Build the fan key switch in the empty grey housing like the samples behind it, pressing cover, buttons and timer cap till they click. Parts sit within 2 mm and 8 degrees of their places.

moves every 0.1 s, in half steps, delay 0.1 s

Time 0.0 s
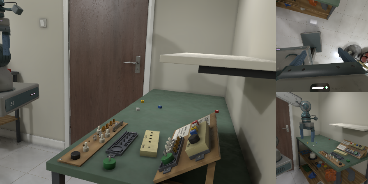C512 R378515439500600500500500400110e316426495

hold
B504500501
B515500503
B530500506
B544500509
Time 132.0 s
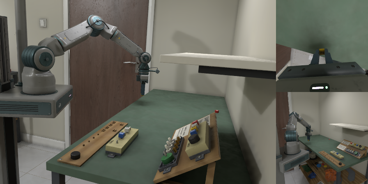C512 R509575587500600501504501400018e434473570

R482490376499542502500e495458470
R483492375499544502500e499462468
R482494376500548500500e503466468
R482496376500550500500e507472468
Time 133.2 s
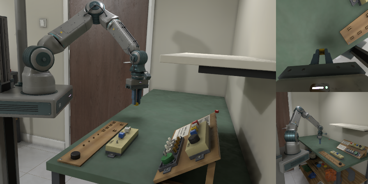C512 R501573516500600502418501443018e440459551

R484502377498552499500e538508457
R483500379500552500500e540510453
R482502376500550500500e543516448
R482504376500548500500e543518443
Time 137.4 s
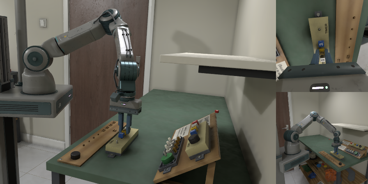C512 R492582445501600501405500530018e467474513

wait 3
R500500500500500500513
hold
R500498500
R500488500
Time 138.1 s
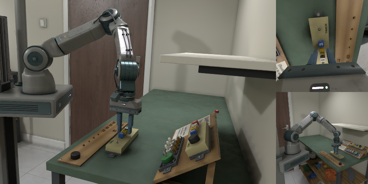C512 R492582445500600501405500530031e467474513

R500472500
R498450499
R498436499
R500444500
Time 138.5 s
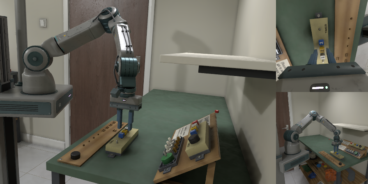C512 R492576444501600501405500530031e465471514

R500462500
R500482500500500500500
hold
hold
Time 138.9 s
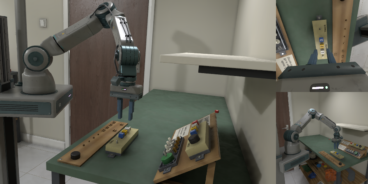C512 R492568444501600501405500530031e462466515

hold
B500500501
B499500505
B497500513
B495500522
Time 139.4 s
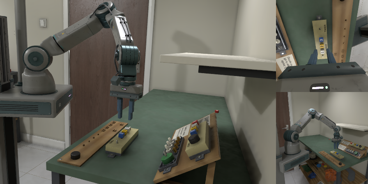C512 R492568446501600501404500529031e461467516

R501500503 B494500531
B492500538
B491500546
B489499552
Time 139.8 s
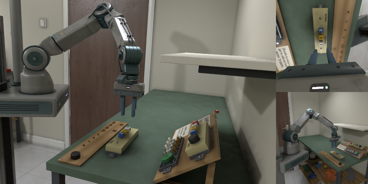C512 R495568456500600501402500521031e458467522

R499498502 B488499559
B486499564
B485499569
B484499574
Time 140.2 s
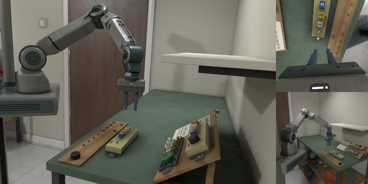C512 R496568478500600501400500504031e449467536

B483499579
B482499583
R500500500 B482498586
B482498588
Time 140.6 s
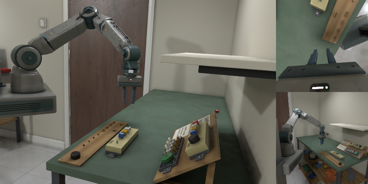C512 R491568505500600501402500482031e434467551

B481498590
B481498589
B481498590
R500500500 B481498589
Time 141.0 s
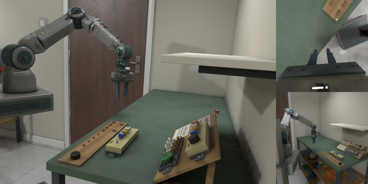C512 R480568535500600501409500458031e412467565

B481498588
B482498585
B483498582
B483498578
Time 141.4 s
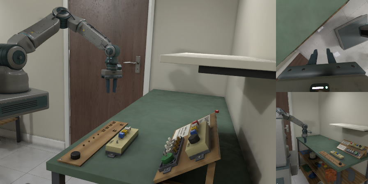C512 R461568560500600501423500437031e388467572

B484498574
B485499569
B487499564
B488499558
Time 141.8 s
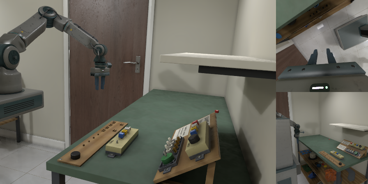C512 R442568576499600501437500422031e367467574

R501500498 B489499553
B491499546
B492499538
B494499530
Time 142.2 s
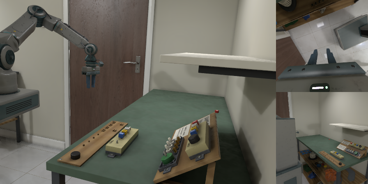C512 R426568585499600501449500414031e352467572

B495499522
R503500499 B498499514
R503500499
B506499501
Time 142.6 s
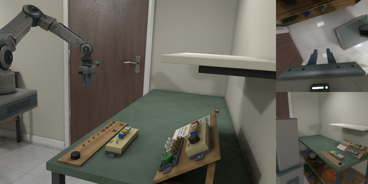C512 R420568588499600501454500411031e345467571

B517499498
B531499495
B543499496
B553500497
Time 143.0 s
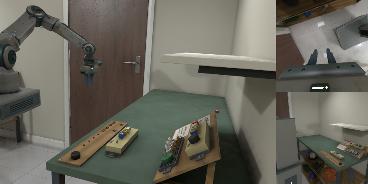C512 R425568596499600501451500413031e349466581

B561500495
B566500491
B569499488
B570500488
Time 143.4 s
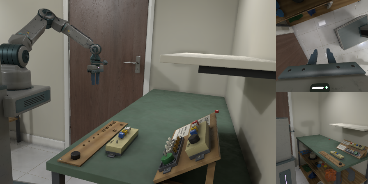C512 R430568616499600501449500414031e354466599

B568500489
B564500490
B556500489
B547500491
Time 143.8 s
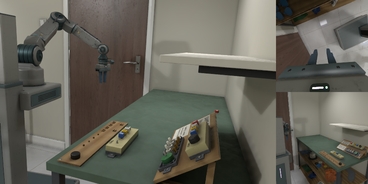C512 R440568642499600501446500416031e364467631

B536500493
B524501495
B511501498
B503501497
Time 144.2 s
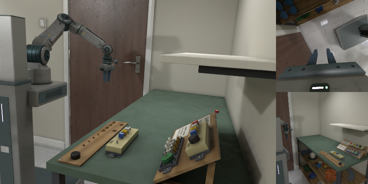C512 R443568651499600501445500417031e367467641

B502501490
B505501482
B508500473
R503500499 B510500467
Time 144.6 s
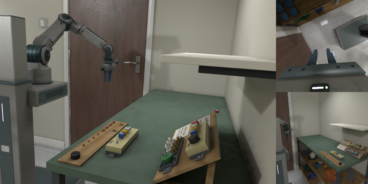C512 R447568650499600501442500419031e371467643

B513500461
B515500456
B517500450
B519500444
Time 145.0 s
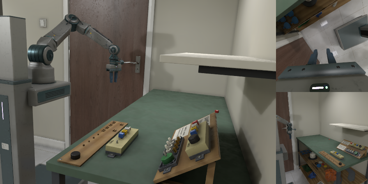C512 R460568643500600501433500426031e383467645

R501500498 B521499438
B523499432
B524499427
B526499424
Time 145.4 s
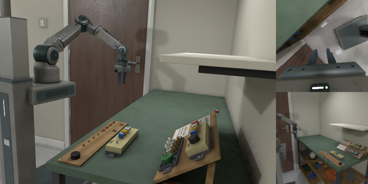C512 R478568630500600501420500439031e403467647

B527498419
R501500498 B528498415
B529498411
B530498410
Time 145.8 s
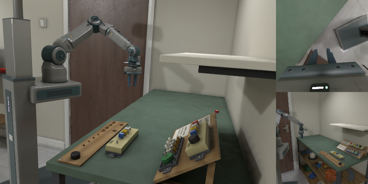C512 R494568613500600501410500456031e421467644

B531497407
B531497406
R501500498500502500500 B531497406
B531497408
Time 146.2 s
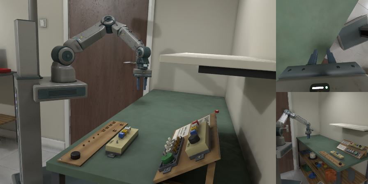C512 R511568583500600501401500484031e453467632

B532497408
B531497409
B531497410
B530497413
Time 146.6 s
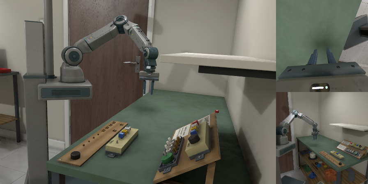C512 R519568553500600501401500510031e475467616

B529497417
B527497420
B526497424
R499500502 B525498429
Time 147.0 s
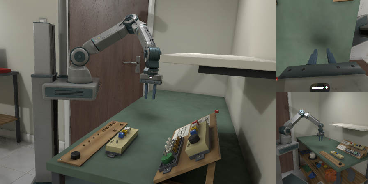C512 R519568528501600501405500530031e487467601

B524498434
B522498438
B520498442
B517498449
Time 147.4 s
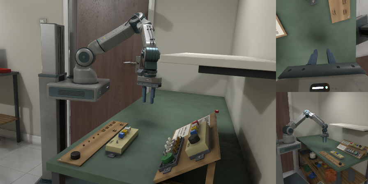C512 R516568506501600501412500548031e498467583

B515498455
B513498461
R500500500500498500500e503504504 B511499467
R502500501e504504505 B509499474
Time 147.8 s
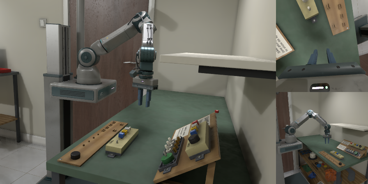C512 R510568492501600501419500558031e503467570

Re503504504 B507499481
B504499487
R502500501
R501498503
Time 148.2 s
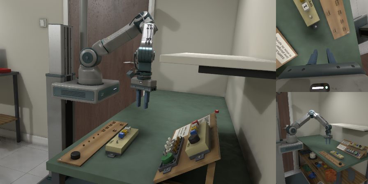C512 R509568487501600501421500561031e505467564

hold
hold
hold
hold
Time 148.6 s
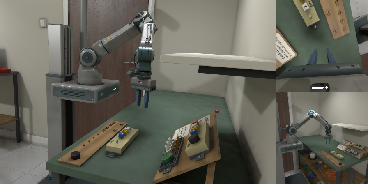C512 R509568487501600501421500561031e505467564

hold
R495498513500492500500 B500500500
R490496533503482499500
R485494564504464497500
R483494590506448496500
